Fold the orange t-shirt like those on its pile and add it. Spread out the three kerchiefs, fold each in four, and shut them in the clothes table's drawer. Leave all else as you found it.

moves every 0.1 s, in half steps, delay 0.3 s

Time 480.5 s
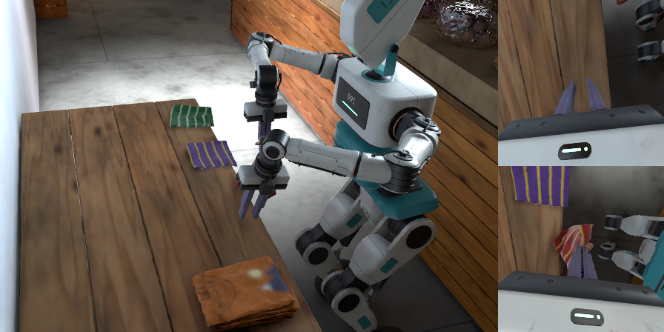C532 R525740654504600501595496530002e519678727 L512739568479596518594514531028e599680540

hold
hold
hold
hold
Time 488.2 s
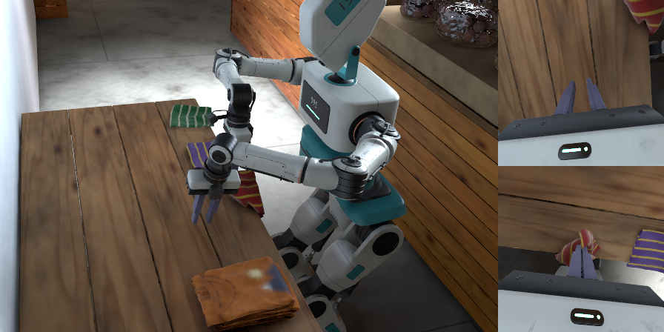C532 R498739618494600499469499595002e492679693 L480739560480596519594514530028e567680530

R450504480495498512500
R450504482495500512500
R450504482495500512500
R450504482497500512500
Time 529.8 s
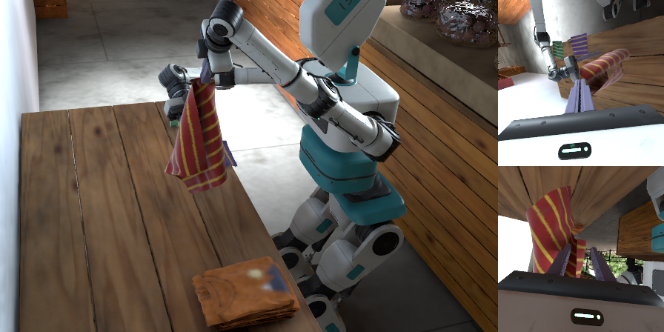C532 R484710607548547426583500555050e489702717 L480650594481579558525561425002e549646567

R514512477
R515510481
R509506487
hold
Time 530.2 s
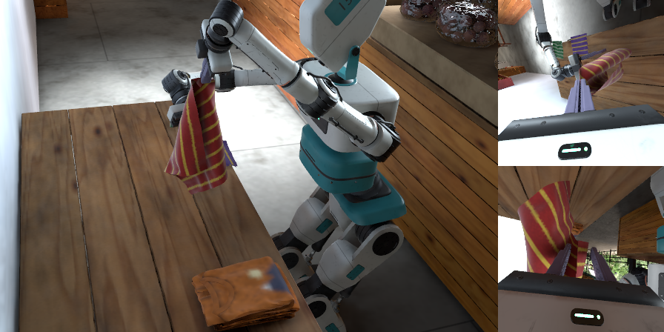C532 R487713602548547426584500555050e489703714 L480650594481579558525561425002e549646567

hold
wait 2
R502500504500500498494
R502500506500500498484
R502498506
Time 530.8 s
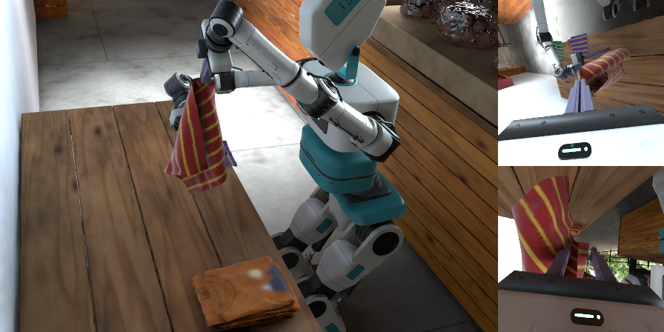C532 R488713600548547426584501555050e489704714 L480650594481579558525561425002e549646567

R502498506500500500474
R503498510
R503498512500500500483
R501498510
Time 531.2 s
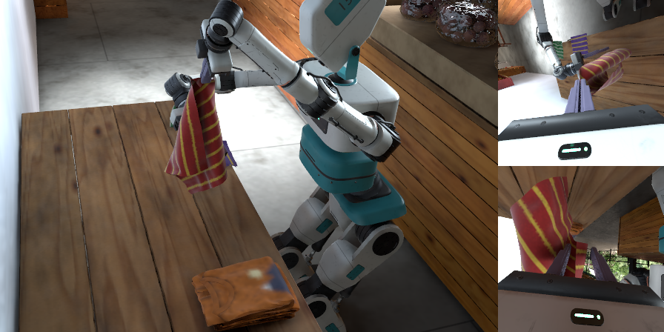C532 R488713601548547426584500555042e489704715 L480650594481579558525561425002e549646567

R499498508500500500486
R500498506
hold
R502500502
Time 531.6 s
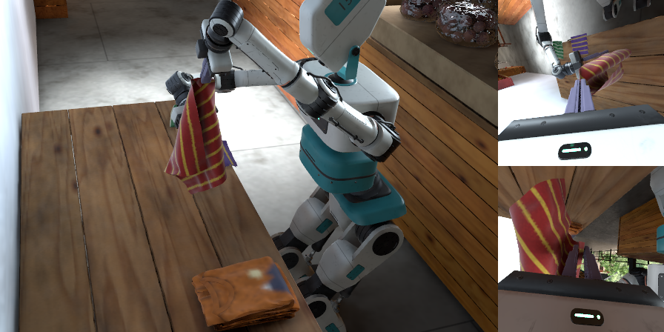C532 R489713603548547426584500554004e489704717 L480650594481579558525562425002e549646567

hold
hold
hold
hold
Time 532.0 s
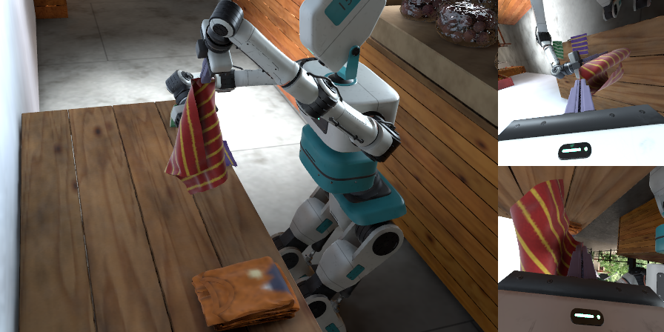C532 R489712604548547426584500555002e489704718 L480650594481579558525562425002e549646567

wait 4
R500498504502500502500 L502500500502498500500
R501498510506502504500 L506500500502494498500
R499496512508502505500 L508500497502490496500
R499496514508502505500 L508500499502490494500
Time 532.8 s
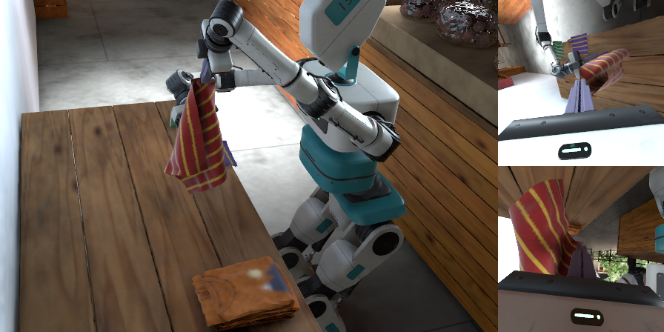C532 R489712604548547426584500555002e489704718 L480650595481579558525562425002e549646567

R501494516508502505500 L506500498504490494500
R501494516508504505500 L506500498504488496500
R499494518509504507500 L508502497504488494500
R500494520511504507500 L510502497504488494500
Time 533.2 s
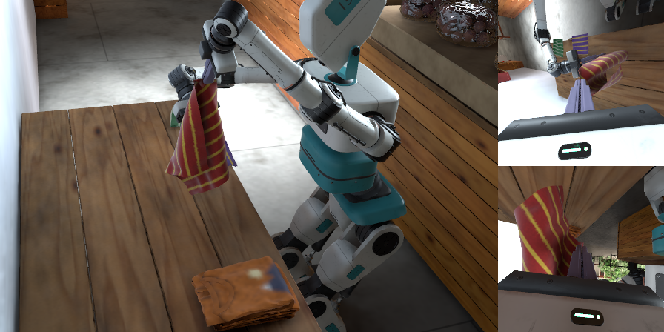C532 R489711607545554429585500553002e489700720 L481650594479579558534562429002e551647561

R500492522511504507500 L508502499504486494500
R500492522511504507500 L510502497504486494500
R498492524513504509500 L510502497503486492500
R498492524513504509500 L510504497503484492500
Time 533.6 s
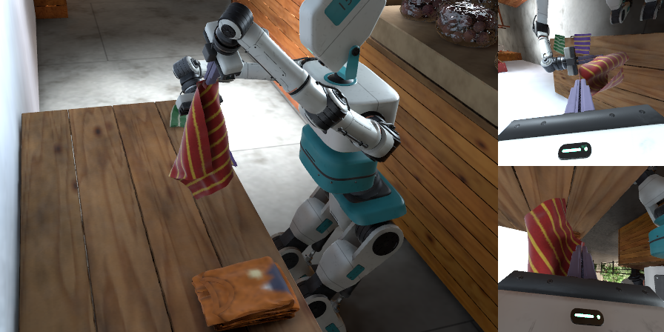C532 R489710612539561431586501550002e489696723 L483651594477578558543562434002e554649556

R498490526513504509500 L512504497503484492500
R498488528513504509500 L512504497503484492500
R498488528513504509500 L510504497503484492500
R496486528513504509500 L510506497503482492500
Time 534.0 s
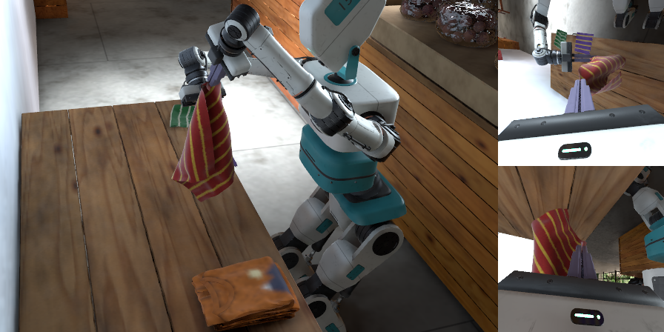C532 R488708617533570436588502548002e489690726 L485652593475578557554560441002e557650551

R496486530515504509500 L512508497503482492500
R497484532515506509500 L514508497503482492500
R497484532515506509500e507466509 L512508497503482492500
R494482531515504511500e509462507 L512508497505482492500
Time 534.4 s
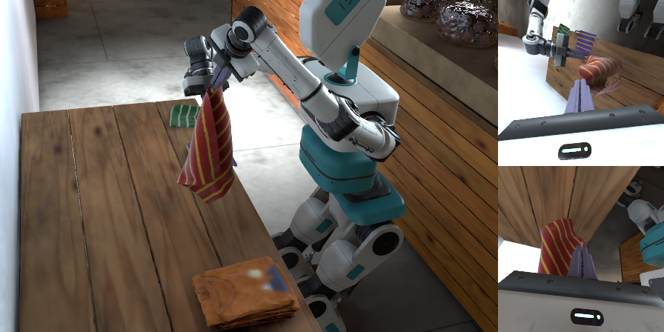C532 R488705624526578443589504545002e490684728 L488653593472579555565558451002e561651547

R494480531515504511500 L512510497505482492500
R494480531515506511500 L512512495503482490500
R494478531515506511500 L512512497503482490500e523500486
R494478529515506511500 L512514497503482492500
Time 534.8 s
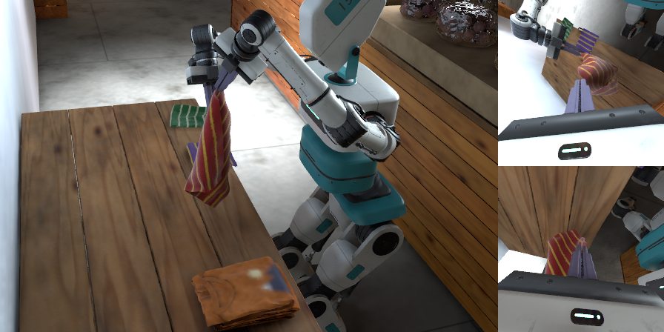C532 R487701631517585451590506542002e491676729 L490655592469579554575555463002e565653543

R496478526515506509500 L514514495503480492500
R496478524515504509500 L512516497505480490500
R496476524515504511500 L512516497505482490500
R496476522515506511500 L512516497503482492500
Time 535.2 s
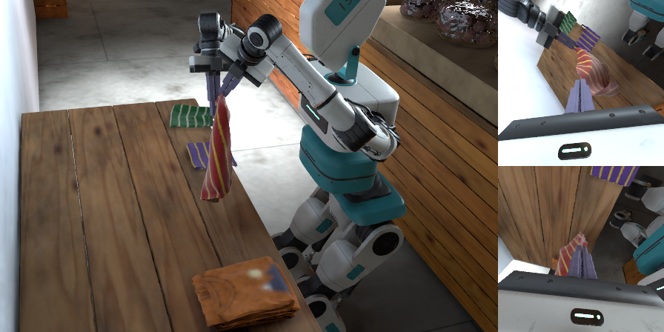C532 R485696637508591460592509539002e493670729 L493658591467579551583550476002e570653540

R496478520515506511500 L514518497503482492500
R497478518515506511500 L514518497503482492500
R497480516515506511500 L512518497503482492500
R499480514515506511500e515464489 L512520497503482490500
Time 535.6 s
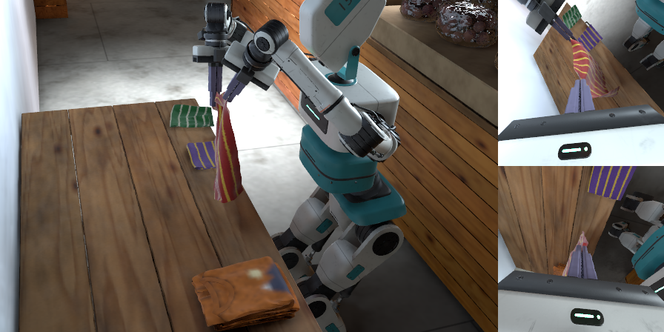C532 R484691642500595470592512537002e495663727 L496662591465580549589545489002e574655537

R499482512513504509500e519460490 L512522497503482490500
R499484510513504509500e519462490 L512520497503482492500
R501486508513504509500e517468487 L510520497503484492500
R501488508513506509500e517468487 L510522495503484492500
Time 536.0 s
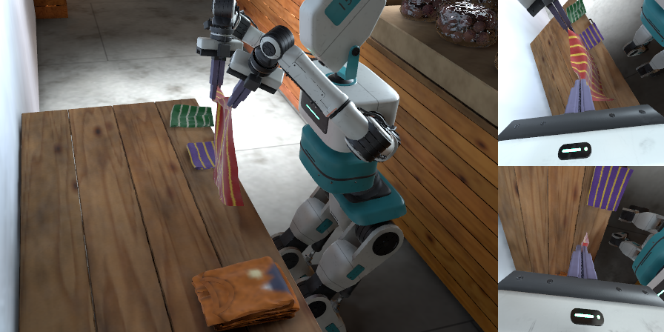C532 R484687645492598479593515534002e497658725 L498666590465581546592539502002e576656535

R500490506513506509500e519470486 L510522497503484492500
R502490504513504509500e519472484 L512522497504484494500
R502492504511504509500e517474485 L512522497504484494500
R502494504511504509500e517476487 L510520497504486494500
